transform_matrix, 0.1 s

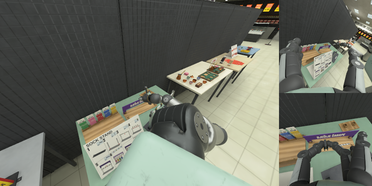R 391 -644 309, 68 -43 -59, -52 -86 3, 0, tips 0 -10 144, 23 89 140, 0 8 146, -23 80 144. L 454 157 598, 29 -95 -7, -88 -30 38, 126, tips 0 76 145, 23 -74 147, 0 -74 147, -23 -74 147. Base. Head -60 40. Camera 95 -74 892, 38 -67 -64, -87 -50 0
right matrix: 0.520 -0.515 0.681 0.391 -0.285 -0.857 -0.430 -0.644 0.805 0.029 -0.592 0.309; gripper: 0.000; thumb: 0.000 -0.010 0.144; index: 0.023 0.089 0.140; middle: 0.000 0.008 0.146; ring: -0.023 0.080 0.144
left matrix: 0.379 -0.878 0.291 0.454 0.047 -0.296 -0.954 0.157 0.924 0.375 -0.071 0.598; gripper: 0.126; thumb: 0.000 0.076 0.145; index: 0.023 -0.074 0.147; middle: 0.000 -0.074 0.147; ring: -0.023 -0.074 0.147
base: 0.000 0.000 0.000
head: -1.048 0.691

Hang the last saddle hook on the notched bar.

right matrix: 0.469 -0.656 0.591 0.370 -0.369 -0.754 -0.544 -0.674 0.802 0.037 -0.596 0.315; thumb: 0.000 0.001 0.139; index: 0.023 0.090 0.140; middle: 0.000 -0.011 0.137; ring: -0.023 0.080 0.145
left matrix: 0.379 -0.878 0.291 0.454 0.048 -0.296 -0.954 0.157 0.924 0.375 -0.070 0.598
head: -1.046 0.691
